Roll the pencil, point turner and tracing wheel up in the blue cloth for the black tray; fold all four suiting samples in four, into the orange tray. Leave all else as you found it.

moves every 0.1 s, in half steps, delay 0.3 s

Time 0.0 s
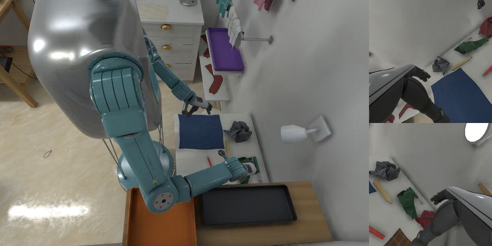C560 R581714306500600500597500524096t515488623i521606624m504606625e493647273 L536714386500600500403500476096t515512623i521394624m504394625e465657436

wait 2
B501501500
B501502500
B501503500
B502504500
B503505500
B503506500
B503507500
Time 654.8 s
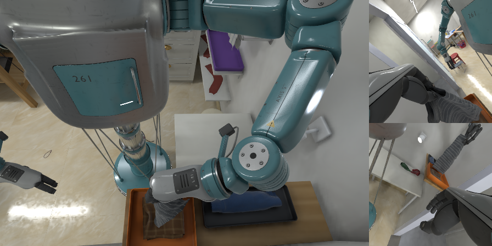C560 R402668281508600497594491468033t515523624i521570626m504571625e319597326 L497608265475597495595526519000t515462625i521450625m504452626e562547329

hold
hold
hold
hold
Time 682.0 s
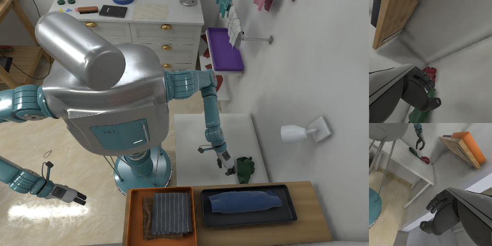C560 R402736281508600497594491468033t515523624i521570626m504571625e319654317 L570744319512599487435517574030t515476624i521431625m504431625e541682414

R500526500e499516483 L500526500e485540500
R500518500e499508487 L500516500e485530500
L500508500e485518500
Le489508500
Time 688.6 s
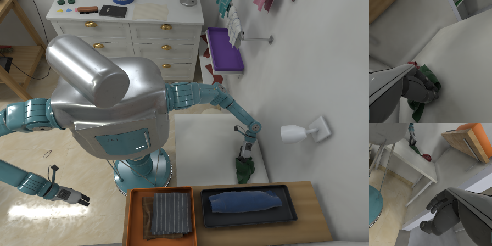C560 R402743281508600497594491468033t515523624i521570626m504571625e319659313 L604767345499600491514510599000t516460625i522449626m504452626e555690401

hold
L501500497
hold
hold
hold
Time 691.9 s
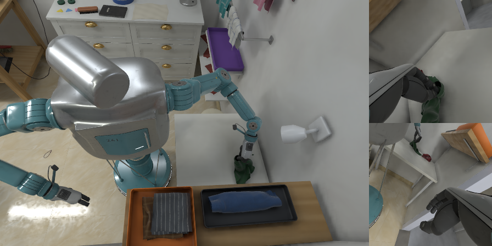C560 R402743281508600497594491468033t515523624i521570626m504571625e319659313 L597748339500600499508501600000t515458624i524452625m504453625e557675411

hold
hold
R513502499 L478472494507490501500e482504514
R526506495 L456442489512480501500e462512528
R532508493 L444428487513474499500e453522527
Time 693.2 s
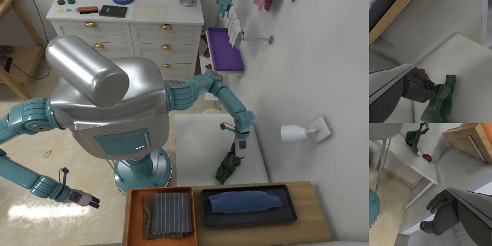C560 R414746279508600497595491469033t515523624i521570626m504571625e324679316 L577720332495599516475483595000t515458624i524451625m504453625e550681414

R522506499 L470436463509480505500
R522506499 L472436462511480506500
R522504499 L473436464511480506500e566442441
R522504499 L473436464509480505500e558438437
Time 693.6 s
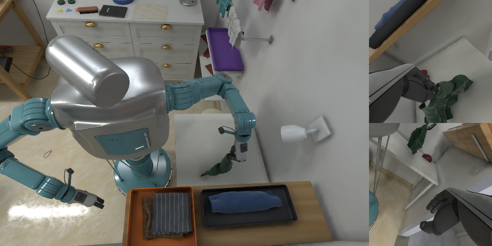C560 R418747279508600497595491469033t515523624i521570626m504571625e328685316 L571707325490597522462476589000t515457624i524451625m504453625e562676405

R522504499 L470436463509482505500e552436434
R520506500 L472434462509482505500
R520506500 L474440466511482504500
L484462479506488504500
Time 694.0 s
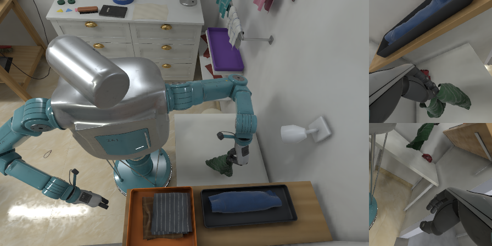C560 R423748279508600497595491469033t515523624i521570626m504571625e331690316 L564691316482594528450467580000t515457624i524451625m504453625e575663391

R504500500
L498500501
hold
hold
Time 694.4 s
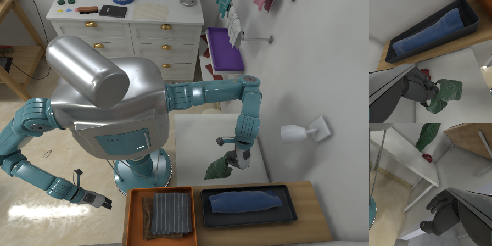C560 R425748279508600497595491469033t515523624i521570626m504571625e333693316 L561684312478593530446463575000t515457624i524451625m504453625e580655382

hold
hold
hold
hold
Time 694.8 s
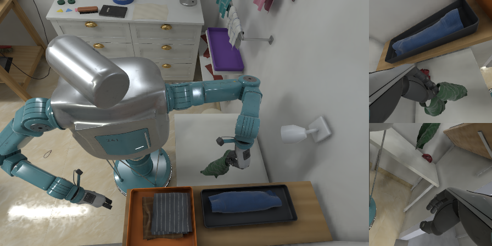C560 R425748279508600497595491469033t515523624i521570626m504571625e333693316 L561684312478593530446463575000t515457624i524451625m504453625e580655382

hold
hold
B499500502
B497500511
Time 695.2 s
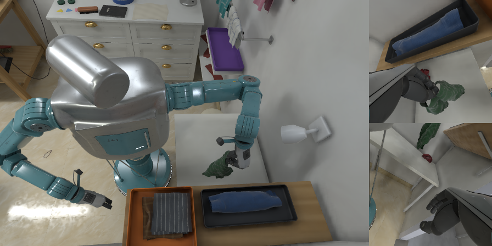C560 R425748279508600497595491469033t515523624i521570626m504571625e333693316 L561685312478593530446463575000t515457624i524451625m504453625e580655382

B494501523
B491501536
B488501548
B486501558
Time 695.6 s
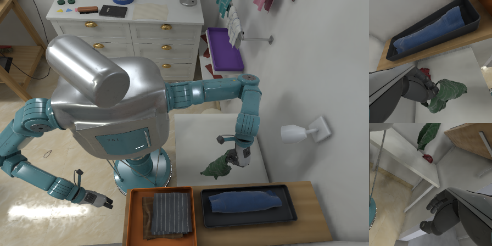C560 R428748279509600498596491472033t515523624i521570626m504571625e335693314 L562685317477593529443463574000t515457624i524451625m504453625e579655388

B484501565
R500500500 B482500571
B481500574
B481501575
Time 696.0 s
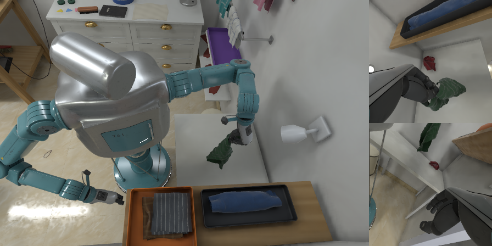C560 R441748284509600499599491488033t515523624i521570626m504571625e344693302 L567685344473593525432463563000t516457624i524451625m504454625e572655416

B481501574
B482501570
B484501564
B486501556
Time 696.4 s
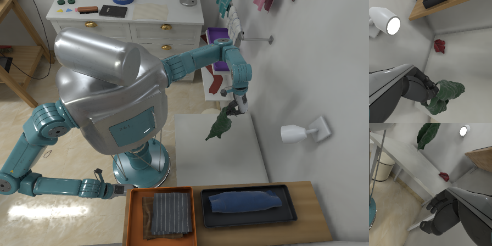C560 R457748293509600501599491511033t515523624i521570626m504571625e358693288 L567685380468593518419463546000t516457624i524451625m504454625e555655451

L502500499503500501500 B489500547
B492500535
B495501522
B497501510
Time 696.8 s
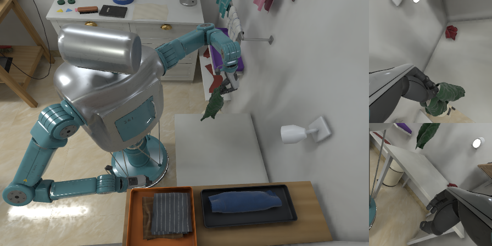C560 R468748302508600502596491528033t515523624i521570626m504571625e371693280 L561685407465593512413463531000t516457624i524451625m504454625e537655475

hold
hold
hold
hold
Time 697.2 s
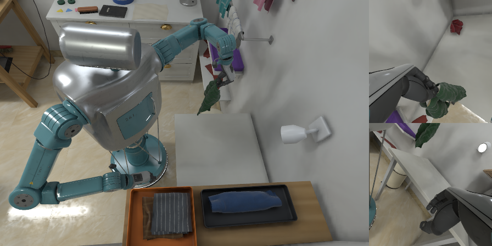C560 R471748305508600503594491532033t515523624i521570626m504571625e375693279 L559685414464593511411462527000t516457624i524451625m504454625e532654480

hold
hold
hold
hold
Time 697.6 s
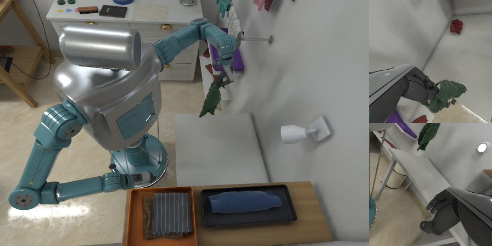C560 R470748305508600503594491532033t515523624i521570626m504571625e375693279 L559684413464593511411462527000t516457624i524451625m504454625e532654480

L501500497 B500500501
L501500493500502500500 B499501503
L503500488 B499501505
L504500485500502500500 B499501507
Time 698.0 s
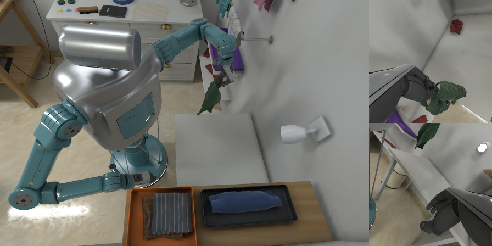C560 R470748305508600503594491532033t515523624i521570626m504571625e375693279 L559684413464593511411462527000t516457624i524451625m504454625e532654480

L504500479500504500500 B498501509
L504500474500504500500 B497502510
L505500472500504500500 B497502512
L508500468500506500500 B497502514
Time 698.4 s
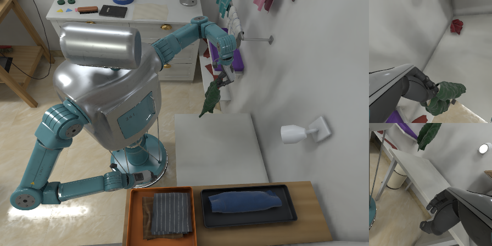C560 R472748306508600503594491534033t515523624i521570626m504571625e377693278 L559685413464593512412462527000t516457624i524451625m504454625e533652481

L508500464500506500500 B497502515
L507500462498506501500 B497503516
L508500459497508499500 B496503518
L509500457499508498500 B496503520
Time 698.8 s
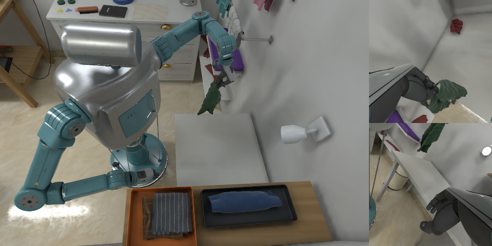C560 R475748309508600503592491538033t515523624i521570626m504571625e381693278 L559685413464593512412462527000t516457624i524451625m504454625e533646483

L508500453500508500500 B495504521
L511498449500508500500 B495504521
L512500449500508500500 B495504522
L510500448500510500500 B495503523
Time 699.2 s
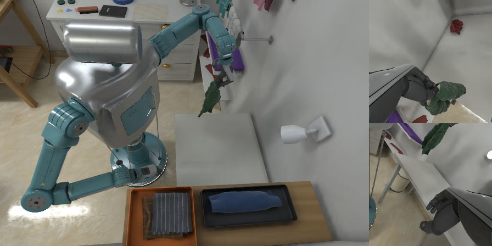C560 R478748314508600504590491543033t515523624i521570626m504571625e386693277 L558685413464593512411462527000t516457624i524451625m504454625e533639485

L511500445500510500500 B495504523
L511498445497510499500 B495504523
L511500445497510499500e530480454 B495504524
L511500445500510500500 B495504524
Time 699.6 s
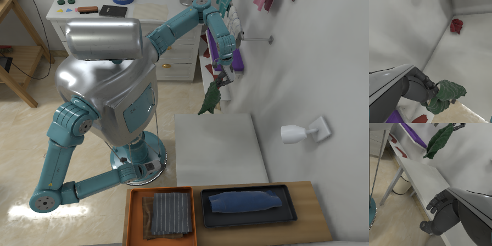C560 R482748320508600504587491549033t515523624i521570626m504571625e393693277 L558684413464593512412462527000t516457624i524451625m504454625e532631485

L512500442500508500500 B494504524
L513500444500508500500 B494504524
L509500446500510500500 B495504524
L510500448499510498500 B495504523
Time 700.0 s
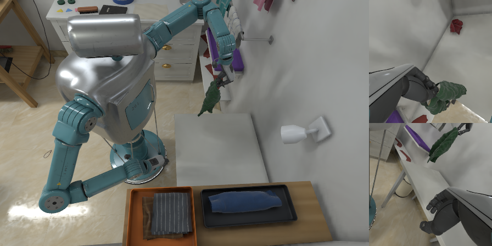C560 R486748326507600505583491555033t515523624i521570626m504571625e400693277 L559685413464593512411462527000t516457624i524451625m504454625e531626485

L512500447499508498500 B495503522
L511498449498508501500 B495503521
L509500452498508501500 B496503521
L508500455500508500500e520498461 B496504520
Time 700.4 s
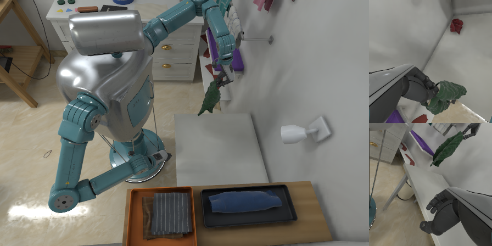C560 R490748333507600505579491561033t515523624i521570626m504571625e407693277 L558685414464593511411463527000t516457624i524451625m504454625e529622484

L510500458500508500500e519502463 B496503519
L507500462500508500500 B496503517
L507500462499506498500 B496503515
L507500466499506498500 B497502514
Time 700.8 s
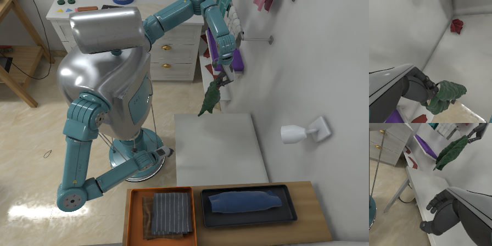C560 R492748338507600506575491566033t515523624i521570626m504571625e413693278 L558684414464593511412462527000t516457624i524451625m504454625e527621483

L508500473 B497502513
L506500473500504500500 B498502511
L504500479500504500500 B498502509
L504500483 B498501508
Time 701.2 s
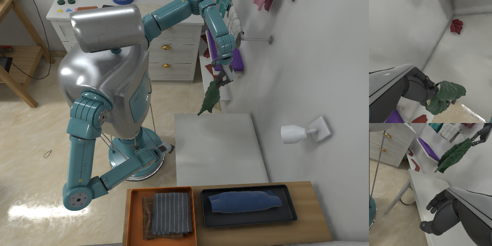C560 R494748342506600506572491569033t515523624i521570626m504571625e418693279 L558685414464593511411463527000t516457624i524451625m504454625e524620482

L503500488500502500500 B499501506
L500500491 B499501504
L502500495
hold
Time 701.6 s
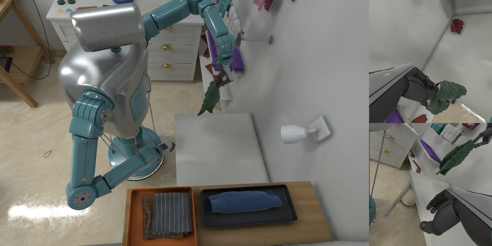C560 R494748345506600506570491571033t515523624i521570626m504571625e420693279 L558684414464593511411463527000t516457624i524451625m504454625e523620482

hold
hold
hold
hold
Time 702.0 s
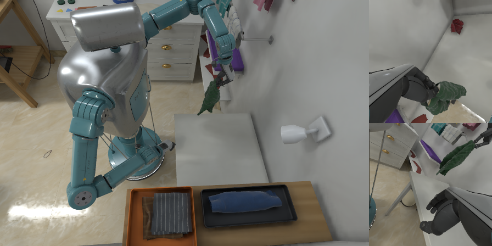C560 R494748345506600506570491571033t515523624i521570626m504571625e420693279 L558684414464593511411462527000t516457624i524451625m504454625e523620482

hold
hold
hold
hold
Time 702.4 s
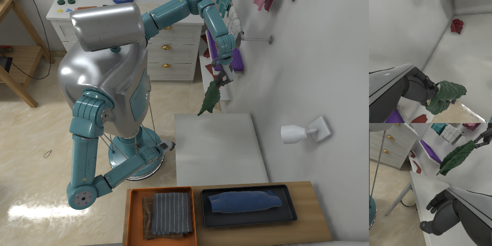C560 R494748345506600506570491571033t515523624i521570626m504571625e420693279 L558684414464593511411462527000t516457624i524451625m504454625e523620482

hold
hold
hold
hold
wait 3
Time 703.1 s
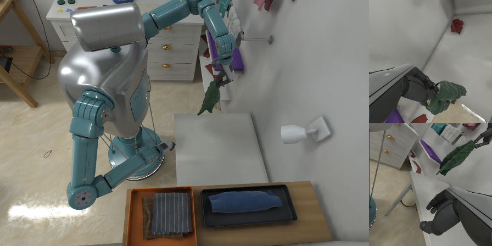C560 R494748345506600506570491571033t515523624i521570626m504571625e420693279 L558684414464593511411462527000t516457624i524451625m504454625e523620482

R519494509511506504500t500502500i500498500m500499500 L497500499500510500500
R540488517521512508500m500499500 L496498495499518498500
R549484522525514511500t501508499i500495499m500498500 L496498495499522498500
R549484522525514511500t500501500i500499500m500500501 L494500496499524498500
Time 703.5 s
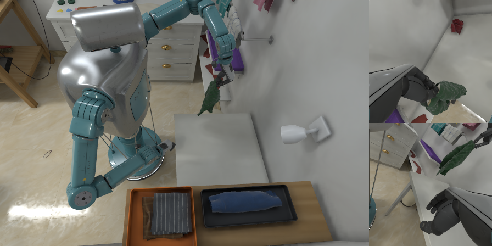C560 R496748346505599509571490569032t515523624i521570626m504571625e421694280 L558684414465593512412463529000t516457624i524451625m504454625e523620482

R549484522526514510500t500506499i500495499m500498500 L494500496500524500500
R546484521526514510500t499498500i500501500 L494498496498524501500
R546484521526516510500 L494498496497524499500
R548486520525516511500m500499500 L494498496499522498500
